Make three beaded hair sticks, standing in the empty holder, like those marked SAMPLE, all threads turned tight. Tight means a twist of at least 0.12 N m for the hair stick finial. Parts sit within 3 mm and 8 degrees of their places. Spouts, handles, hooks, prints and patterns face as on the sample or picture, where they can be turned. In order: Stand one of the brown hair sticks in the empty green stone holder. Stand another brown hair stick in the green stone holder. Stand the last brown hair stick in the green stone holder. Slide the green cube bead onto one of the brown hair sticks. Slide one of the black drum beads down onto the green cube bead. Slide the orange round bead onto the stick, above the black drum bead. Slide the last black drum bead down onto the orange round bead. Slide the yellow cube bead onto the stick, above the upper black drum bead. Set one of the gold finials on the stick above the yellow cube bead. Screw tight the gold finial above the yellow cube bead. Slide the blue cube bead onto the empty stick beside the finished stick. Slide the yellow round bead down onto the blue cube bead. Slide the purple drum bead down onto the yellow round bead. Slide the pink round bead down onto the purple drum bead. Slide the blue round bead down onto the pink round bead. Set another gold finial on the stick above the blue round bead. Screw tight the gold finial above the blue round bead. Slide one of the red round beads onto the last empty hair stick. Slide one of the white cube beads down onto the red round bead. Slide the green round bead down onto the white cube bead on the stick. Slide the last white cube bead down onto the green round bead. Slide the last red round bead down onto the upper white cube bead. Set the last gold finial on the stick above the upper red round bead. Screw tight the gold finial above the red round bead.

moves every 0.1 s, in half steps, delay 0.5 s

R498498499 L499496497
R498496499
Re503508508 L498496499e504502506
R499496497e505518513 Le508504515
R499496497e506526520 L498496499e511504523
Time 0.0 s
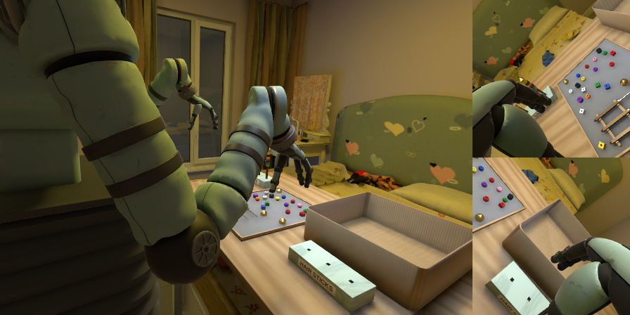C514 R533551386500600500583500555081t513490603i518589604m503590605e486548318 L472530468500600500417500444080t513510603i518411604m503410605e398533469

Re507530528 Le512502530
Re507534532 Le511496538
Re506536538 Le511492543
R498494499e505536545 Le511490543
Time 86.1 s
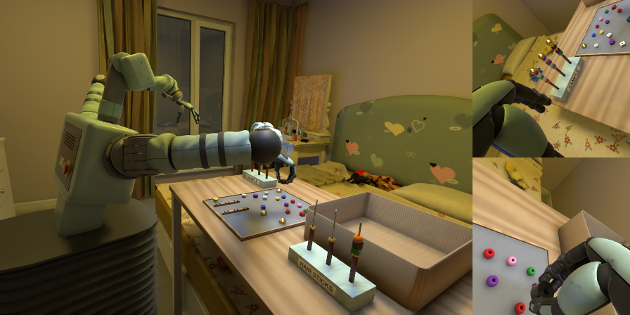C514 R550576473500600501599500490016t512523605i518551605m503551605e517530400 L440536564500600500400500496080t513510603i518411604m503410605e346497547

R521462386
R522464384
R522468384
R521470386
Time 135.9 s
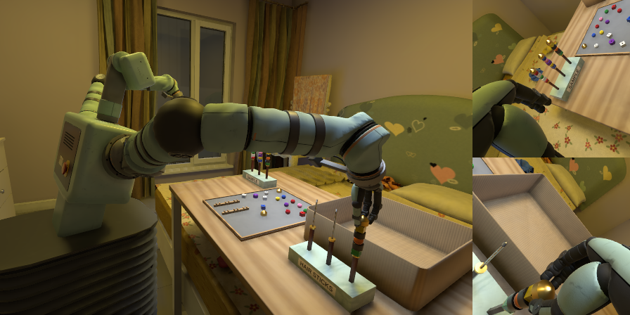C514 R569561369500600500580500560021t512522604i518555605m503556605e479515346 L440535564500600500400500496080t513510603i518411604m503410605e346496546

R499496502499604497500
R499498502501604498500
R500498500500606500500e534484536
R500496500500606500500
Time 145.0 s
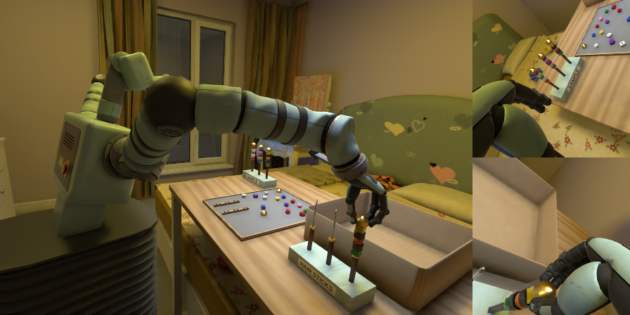C514 R569561369499600500600501496019t513523604i518554606m503555605e476506349 L440535564500600500400500496080t513510603i518411604m503410605e346496546

R495496496500570500500t501505499i500497499m500498499
R494498493t500499500i500501500m500501500
R493498497499506502500
Rt500499500i500502500m500502500
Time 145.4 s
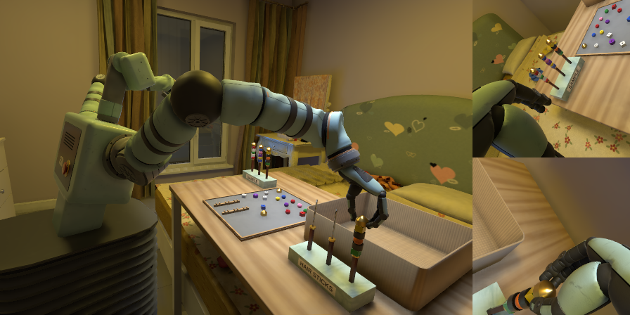C514 R570561370500600501567501426018t512524604i518554605m504555605e485505357 L440536564500600500400500496080t513510603i518411604m503410605e346496546

R496498500500500500500t500498500i500502500m500503500
Rt500496500i500504500m500504500
Ri500505500m500504500
hold
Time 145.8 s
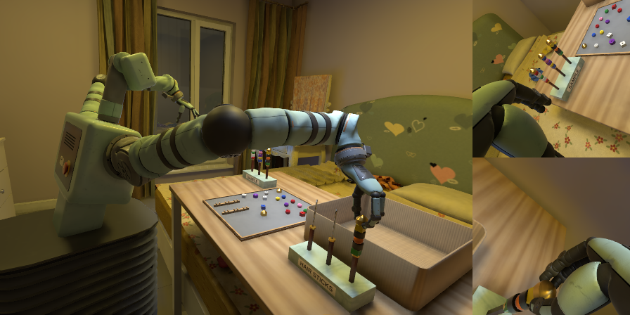C514 R570561369501600500523500403020t512522604i518554605m503556605e496517359 L441536564500600500400500496080t513510603i518411604m503410605e346496546

Rm500501500
hold
hold
R496496500500462500500e471454495
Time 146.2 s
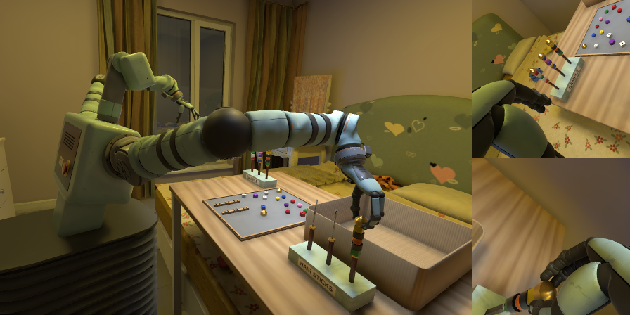C514 R570561369500600500522500402025t512520604i518557605m503559605e496518359 L440535564500600500400500496080t513510603i518411604m503410605e346496546

R496496500500424500500t501500500
R493494497503406499500e432430481
R493494497503398499500e435462469
R495496497502394501500e443484466
R496498498502394501500
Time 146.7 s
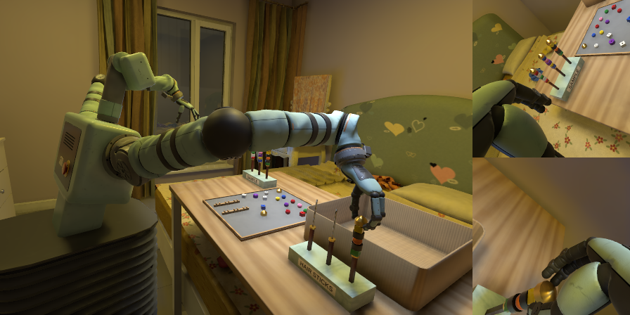C514 R570561369500600500522500403031t512518604i518561605m503561605e496518359 L440535564500600500400500496080t513510603i518411604m503410605e346496546

R498498499503394499500
R498496499501394498500
R498496499501394498500
R497496501501396498500t500501500i500499500m500499500
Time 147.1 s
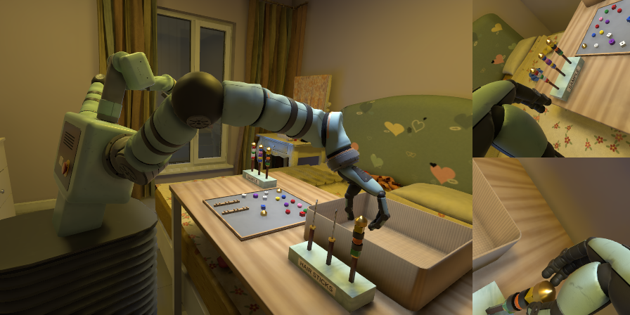C514 R569561369500600500578500437031t513518604i518561605m503561605e482504355 L440535564500600500400500496080t513510603i518411604m503410605e346496546

R499494502501426498500t500505500i500495500m500495500
R499494502501468498500m500495500
Rt500505500i500495500m500495500
Rt500504500i500495500m500495500
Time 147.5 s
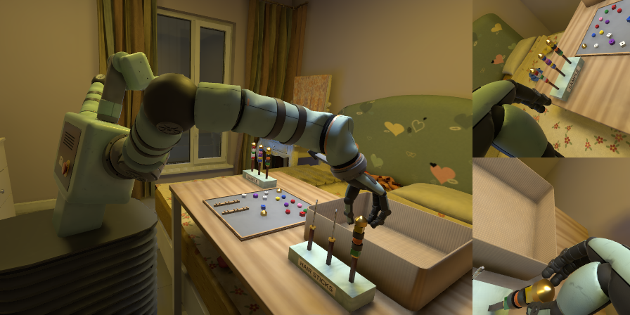C514 R569562369499600500599501512031t513518604i518561605m503561605e475507348 L440536564500600500400500496080t513510603i518411604m503410605e346496546

Rt500501500i499498500m500499500
Rt500505499i499496499m500499499
Rt501510497i499495498m500499499
Rt501511497i500494498m500498499
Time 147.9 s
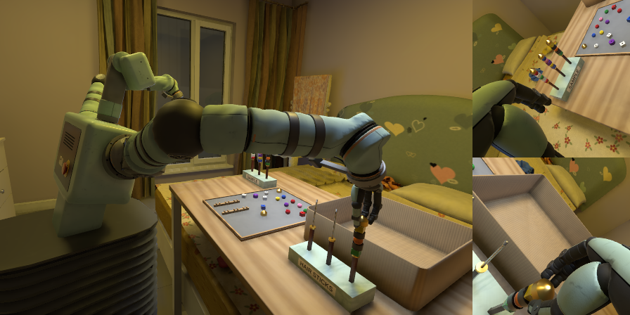C514 R569562369500600501579499561024t513521604i518557605m503558605e479515346 L441535564500600500400500496080t513510603i518411604m503410605e346496546

R498496499500532500500t501511497i500492498m500496499
R498496499499576502500
R497496501499600502500e482452516
R497496501498604499500
R499496502499604497500
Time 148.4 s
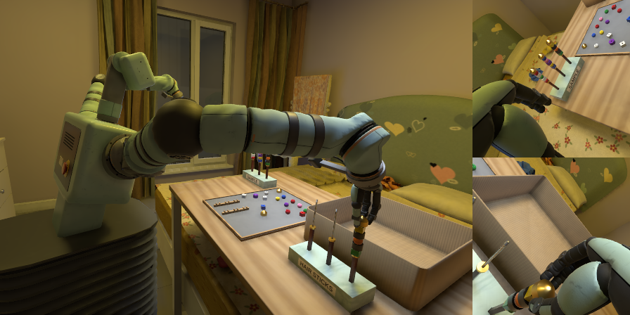C514 R569561369500600501579499561020t513523605i517555606m503555605e479515346 L440535564500600500400500496080t513510603i518411604m503410605e346496546

R502496501501606498500
R500496500501606498500e551506533
R498496499500606500500
R499496497500606500500
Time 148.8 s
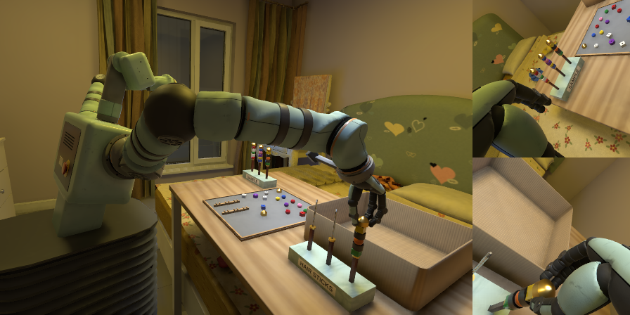C514 R569562369499600500598501518018t512524604i518555606m503555605e476509347 L440535564500600500400500496080t513510603i518411604m503410605e346496546

R496496498500604500500
R495498496498574499500t501505499i500496499m500498499
R496498494498532499500t500499500i500501500m500501500
hold
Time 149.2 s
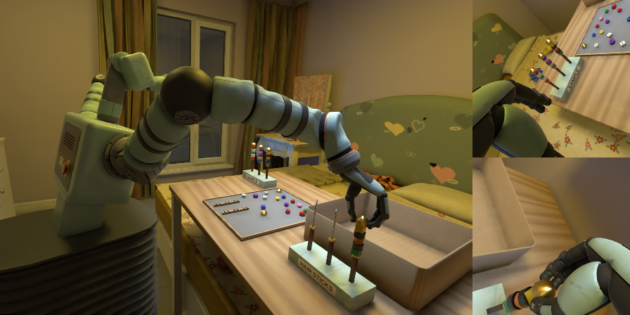C514 R569561369499600500582501442018t512524604i518555606m503555605e481503355 L440536564500600500400500496080t513510603i518411604m503410605e346496546

Rt500499500i500502500m500502500
Rt500498500i500502500m500503500
R496498500t500497500i500504500m500504500
Rt501496500i500505500m500504500
